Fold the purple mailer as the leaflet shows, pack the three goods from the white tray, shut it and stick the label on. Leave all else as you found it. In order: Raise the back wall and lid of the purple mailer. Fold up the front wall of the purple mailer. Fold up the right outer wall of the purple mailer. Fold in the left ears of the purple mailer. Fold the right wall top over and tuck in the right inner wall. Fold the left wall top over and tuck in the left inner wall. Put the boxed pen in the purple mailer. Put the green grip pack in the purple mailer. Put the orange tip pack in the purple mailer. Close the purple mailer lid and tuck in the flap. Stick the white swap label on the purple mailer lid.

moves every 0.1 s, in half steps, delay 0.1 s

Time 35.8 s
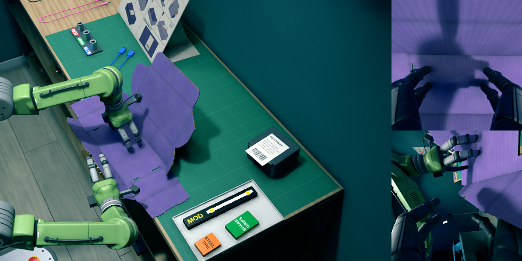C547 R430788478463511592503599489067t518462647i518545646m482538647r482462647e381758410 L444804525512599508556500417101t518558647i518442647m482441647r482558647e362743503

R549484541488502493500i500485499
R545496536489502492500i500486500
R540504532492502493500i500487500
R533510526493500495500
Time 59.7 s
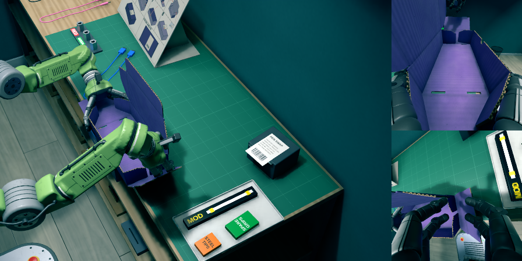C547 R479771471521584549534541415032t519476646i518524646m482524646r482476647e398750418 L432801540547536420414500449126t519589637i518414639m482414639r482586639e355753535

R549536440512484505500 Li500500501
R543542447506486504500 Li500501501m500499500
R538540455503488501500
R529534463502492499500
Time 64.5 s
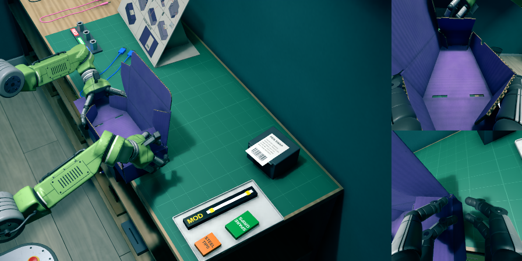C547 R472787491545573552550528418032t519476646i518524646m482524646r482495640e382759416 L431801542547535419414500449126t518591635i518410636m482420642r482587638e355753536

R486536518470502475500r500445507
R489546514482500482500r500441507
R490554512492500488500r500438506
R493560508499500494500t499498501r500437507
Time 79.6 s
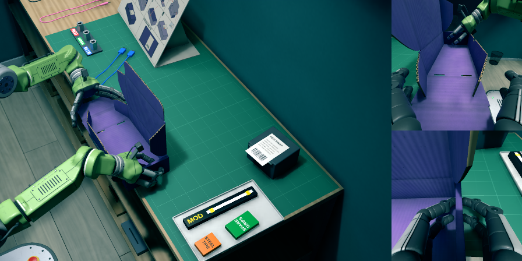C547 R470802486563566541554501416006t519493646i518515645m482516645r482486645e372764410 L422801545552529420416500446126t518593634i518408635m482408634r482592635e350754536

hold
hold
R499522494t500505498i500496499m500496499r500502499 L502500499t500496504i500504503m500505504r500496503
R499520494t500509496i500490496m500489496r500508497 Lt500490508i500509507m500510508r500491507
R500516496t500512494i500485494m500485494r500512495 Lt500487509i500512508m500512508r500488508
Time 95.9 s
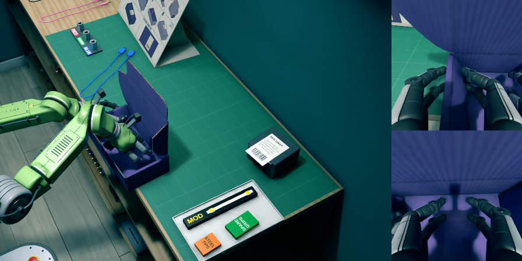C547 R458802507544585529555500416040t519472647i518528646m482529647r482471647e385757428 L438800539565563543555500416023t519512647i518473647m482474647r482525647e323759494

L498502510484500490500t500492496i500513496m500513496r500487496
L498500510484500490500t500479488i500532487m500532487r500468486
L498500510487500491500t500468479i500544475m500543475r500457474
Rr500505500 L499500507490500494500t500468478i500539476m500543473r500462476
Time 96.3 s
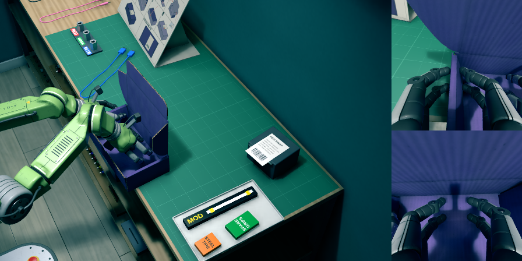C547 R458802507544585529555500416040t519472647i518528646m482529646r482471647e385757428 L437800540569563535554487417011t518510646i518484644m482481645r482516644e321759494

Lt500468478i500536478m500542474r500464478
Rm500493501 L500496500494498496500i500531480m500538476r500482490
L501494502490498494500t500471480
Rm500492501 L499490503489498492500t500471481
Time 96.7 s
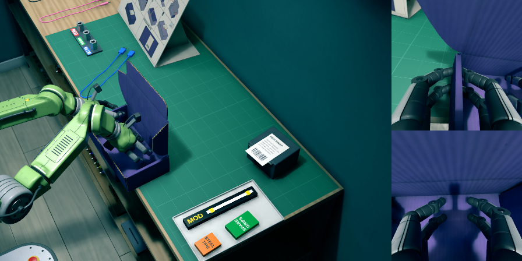C547 R458803507544585529555500416040t519472647i518528646m482529646r482472646e385757428 L437800541571562533554483417003t519507644i518489642m482484644r482504640e321759494

L501488502490498494500
Rr500505501 L503486501496498496500
L503486501501498497500
L503486501502498499500t500469479i500530481m500539475r500482490
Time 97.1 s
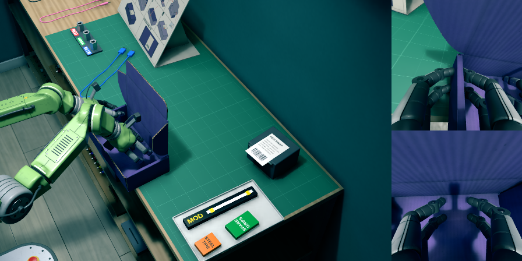C547 R458802507544585528555500416040t519472647i518528646m482529647r482472646e385757428 L437800541572562530553479418003t518508645i518490642m482484644r482504640e320759493

Rm500492500 L503486501
Rr500504500
Rm500491499
hold
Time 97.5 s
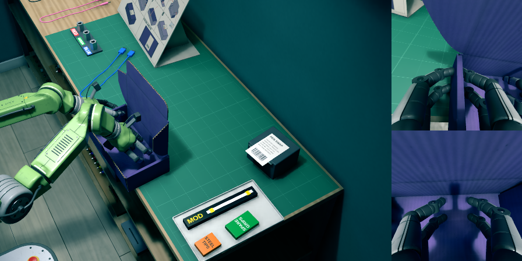C547 R457802508544585529554500416040t519472647i518528646m482529647r482472647e385757428 L437799541572562531553481418003t518508645i518490642m482484644r482504641e321759493

L501502502506496504500t501475485i500523487m500532483r500491496
L500514500519496511500t501481490i500515493m500524489r500500501
L499520498522496514500t501487494i500507497m500516494r500508504
L499518498513498509500t500490495i500504498m500510496r500510504
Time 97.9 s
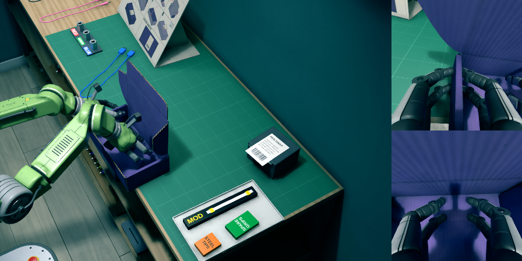C547 R458802508544585529554500416040t519472647i518528646m482528646r482472647e385757428 L437800541568562538555490417004t519508645i518488643m482486644r482507642e322759494

R495518494 L499524498507498505500t500492497i500501499m500505498
R492494493 L499528498504498504500t500494498i500499500m500502499r500500499
R492470493 L497532499505498506500t500495498i500498500m500500499r500499498
R496444496m500499500r500501500 L496538500505498506500t500497499i500498501m500499500r500500499
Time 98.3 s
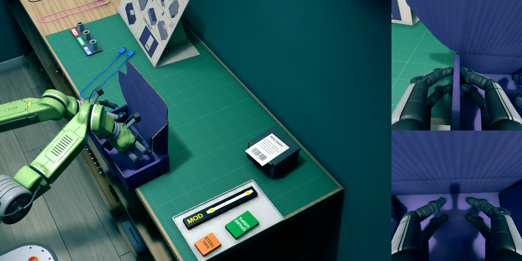C547 R457802507543586528555500416040t519472647i518528646m482523646r482475647e385757428 L437800541567562541555496416006t519508645i518486643m482485644r482514645e322759494

R499434489497500504500m500505500r500497500 L493538499504498504500r500502500
R503430479494500510500m500507501 Lt500496500i500501501m500502501r500501501
R506428471491498513500r500497500
R506426466490498516500m500503500
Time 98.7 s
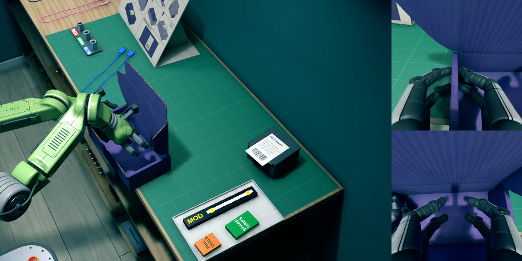C547 R456790504541587527555500416040t519472647i518528646m482525647r482474647e385753428 L438801541565564541554499416007t519507645i518484645m482484644r482514644e323759494

R505444473491498513500 Li500502500r500499500
R505472487 L494534501
hold
hold
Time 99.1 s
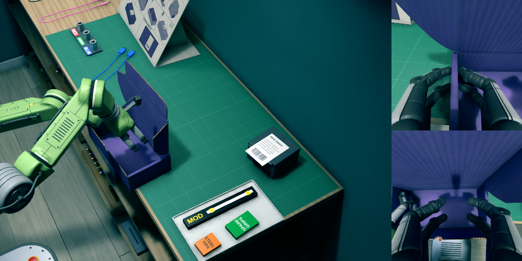C547 R456779499534591523556500417040t519472647i518528646m482528647r482472647e388747429 L438801541565564541554499416007t519506646i518484645m482484645r482513644e323759494

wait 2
R503502501
R504506503
R505506502
hold
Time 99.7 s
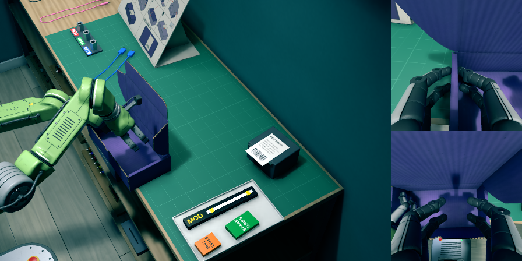C547 R456779499534591523556500417040t519472647i518528646m482528647r482472647e389746429 L438801541565564541554499416007t519506646i518484645m482484645r482513644e323759494

hold
R504502494500502500500
R508500458494508501500t500499500i500501501m500501500r500499500 L494526501t499494497i500507498m500507498r500495499
R516496419488514499500 L494520501t499489495i500513495m500514495r500489496
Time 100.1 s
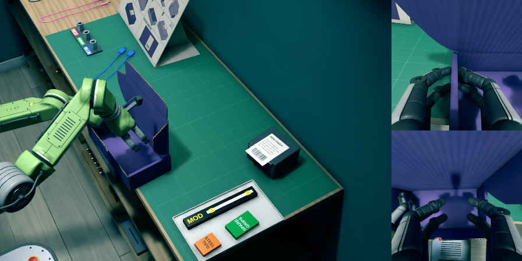C547 R457779498534591522555500416040t519472647i518528646m482528647r482472647e388746428 L438801541565564541554499416007t519506646i518484645m482484645r482513644e323759494

R527492395484520499500i500501500 L494512501t500488494i500514494m500515494r500488495
R533492390481522498500 L493506499t500486494i500515494m500515494r500491496
R544490391482522495500 L495506498r500493497
R555490395486518494500 L498508501
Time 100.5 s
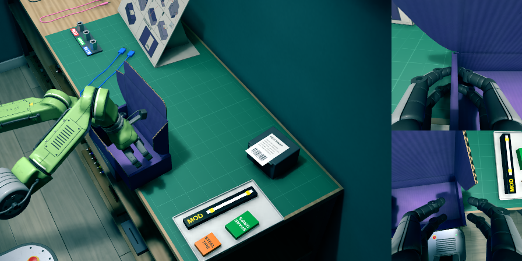C547 R462778480536593510545492411042t519471647i518529647m482529647r482471647e387746424 L438801541565564542555500416004t519505646i518485645m482486645r482507642e323759494

R561492398494508492500 L514506511502500499500
R567494400502498490500 L532508520502504499500
R567498405510490488500 L544508525502506499500
R563498411516486488500 L546508526500506500500
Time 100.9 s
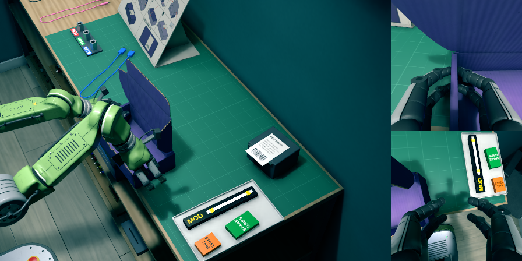C547 R476777457542591505539486409042t519471647i518529646m482529647r482471647e387747417 L442801544565563541554500416004t519505646i518485645m482486645r482507643e329759496

R558498418518484487500 L541508524500506500500
R552498425519484488500 L535506521
R547498432517484489500 L525506514501504497500
R541498442516486492500 L516506510t500490495i500512496m500511496r500494498
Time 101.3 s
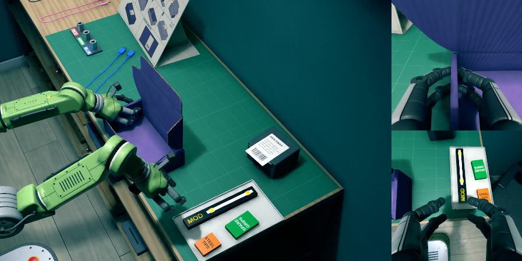C547 R488777441547586522549495413042t519471647i518529646m482529647r482471647e388750412 L451801548566564539551501414004t519505646i518485645m482486645r482507643e337759499

R534498452513488494500 L505504506t500497499i500504499m500504499r500498500
R526496463511490495500 L499502503t500501500i500499500m500499500r500501500
R514498478 Lt500501500i500499500m500499500r500501500
Lt500502500i500498500m500498500r500502500
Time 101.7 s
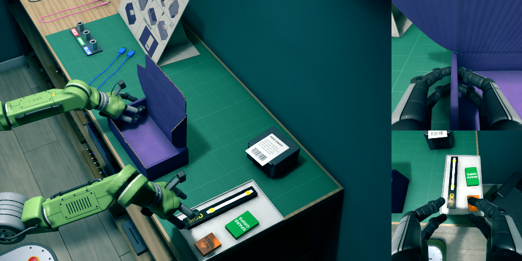C547 R495776432548581533556501417042t519471647i518529646m482529647r482471647e392750409 L453801549566564538550500413008t519507647i518483646m482485645r482508643e338758500

R498498501 Lt500502500i500498500m500498500r500502500
Lt500507500i500494500m500494500r500507501
Lt500516500i500488501m500488501r500515502
Lt500520500i500484501m500483501r500520503
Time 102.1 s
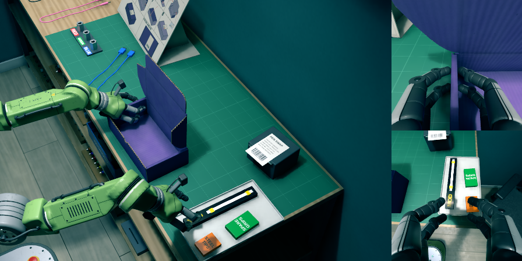C547 R495776432548581533556501417042t519471647i518529646m482529647r482471647e392750409 L453801550567564538550500413017t519512647i518479646m482480645r482513644e338759500

Li500488501m500488501r500515502
Li500495500m500494500r500507501
Li500501500m500500501
L493500499i500503500m500503500r500501500
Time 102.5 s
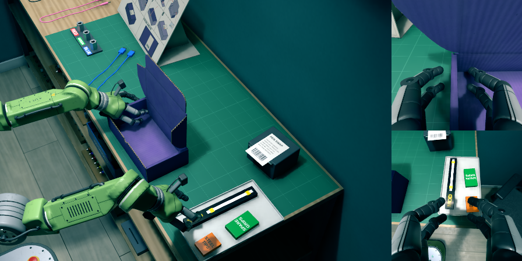C547 R495776432548581533556501417042t519471647i518529646m482529647r482471647e392750409 L453801550567564538550500413047t519530647i518466647m482467646r482529646e338759500

L485480492i500503500
L472454485
L465432484
L460428491495500503500
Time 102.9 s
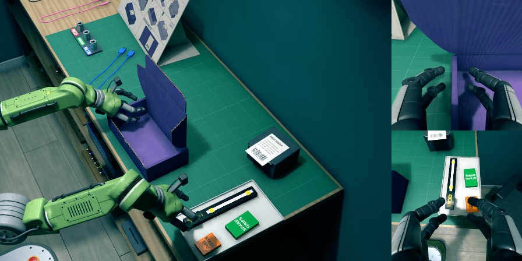C547 R495776432548581533556501417042t519471647i518529646m482529647r482471647e392750409 L450795548567563539550500413045t519530647i518469647m482470646r482530646e335758499

L453436512481500512500
L447446537469502522500t500497500i500503500m500503500r500498500
L442456562455502531500t500495500i500505500m500505500r500495500e548456548
L438462577445504538500t500495500i500505500e571452576
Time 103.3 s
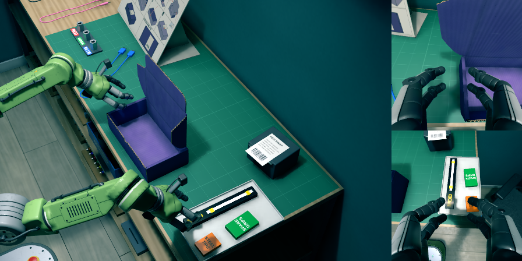C547 R495776432548581533556501417042t519471647i518529646m482529647r482471647e392750409 L438782553558577525550489414040t519527647i518472647m482472646r482528646e336750502

Re500500500 L435466586442504540500t500495500i500505500m500505500r500496500e577440598
Re509534500 L436466583447504537500t500499500i500501500m500501500r500499500e567424605
Re510532502 L442472569459504529500t500496499i500506499m500506499r500494499
L456478551474502520500t500499500i500502500m500502500r500498500
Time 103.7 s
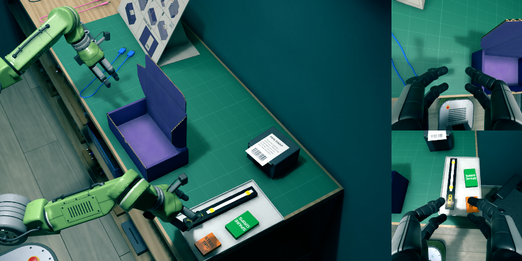C547 R495776432548581533556501417042t519471647i518529646m482529647r482471647e392751409 L427777567540592495552473419032t519523647i518475647m482476646r482525646e346741516

L473486527487500511500t500497499i500504499m500504499r500497499
L488492508496500504500t500492498i500511497m500510497r500490497
L496498500t500501501i500500501m500500501r500500501
Lt500503501i500497501
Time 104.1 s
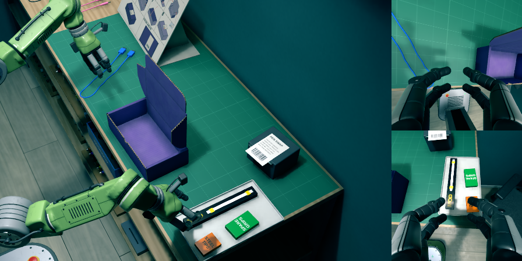C547 R495776432548581533556500417042t519471647i518529646m482529647r482471647e393754409 L422775571534593487554469421018t519517645i518483645m482483645r482517644e350734524

Lm500495502
hold
R497498499 L496500497
R495496498
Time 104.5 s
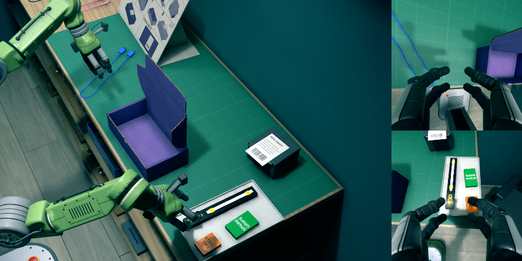C547 R495776432548581533556500417042t519471647i518529646m482529647r482471647e393754409 L423775572534593487554470421028t519522646i518478646m482479647r482522647e350734525

L495498498
R497498499
hold
hold
B504500500
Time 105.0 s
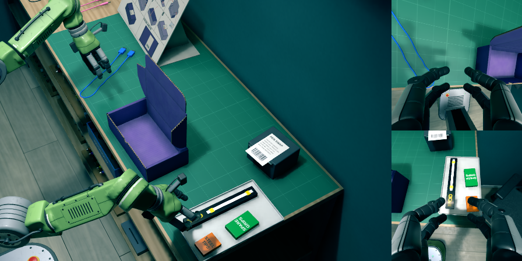C547 R495776432548581533556500417042t519471647i518529646m482529647r482471647e393754409 L422775571534593487554470421028t519522646i518478646m482478647r482522647e349734524

L499498498 B513500500
B527501500
B538501500
B543501500
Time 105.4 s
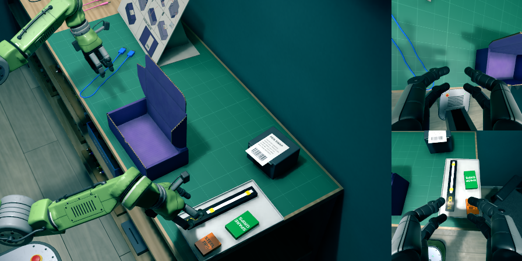C547 R498775434549581533556500417042t519471647i518529646m482529647r482471647e397754412 L425774573534593487554470421028t519522646i518478646m482478647r482522647e354734527

B541501499
B532501499
B518501500
R487490491501500497500
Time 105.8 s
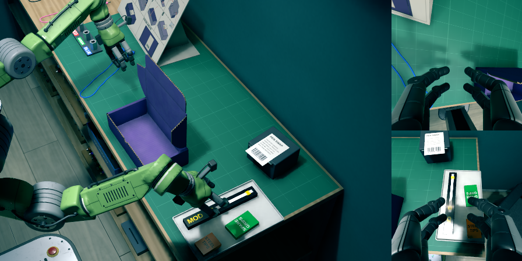C547 R514777444548582533556501417042t519471647i518529646m482529647r482471647e411754420 L442776583533593487554470421028t519522646i518478646m482478647r482522647e368734536

hold
hold
hold
hold
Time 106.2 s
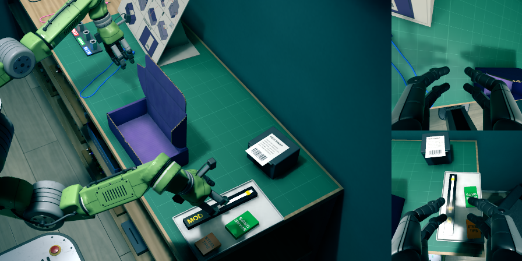C547 R512775443549581533556500417042t519471647i518529646m482529647r482471647e412754421 L440774583534593487553470421028t519522646i518478646m482478647r482522647e368734536

R504504504
hold
hold
hold
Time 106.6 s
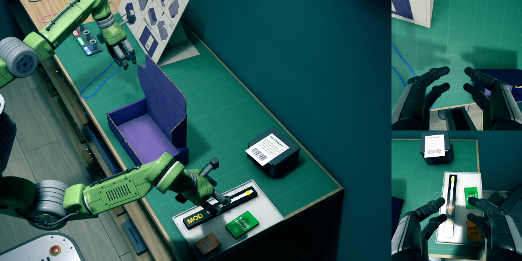C547 R514776444548581533556500417042t519471647i518529646m482529647r482471647e412754421 L442776584533593487554470421028t519522646i518478646m482478647r482522647e369734536

hold
R507518514493502512500t500501500
R515538530484504526500
R523556542474508542500
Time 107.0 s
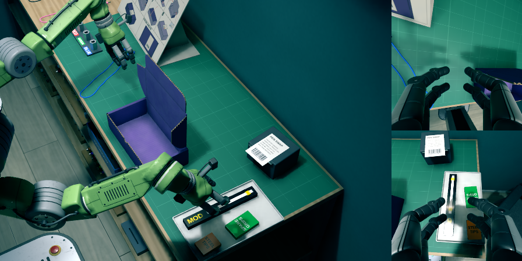C547 R514778446544584530555501417042t519471647i518529646m482529647r482471647e416752423 L441775583534593487554470421028t519522646i518478646m482478647r482522647e369734536

R524564544468510552500
R522560536469508546500
R517548525477506534500
R508528512489504519500
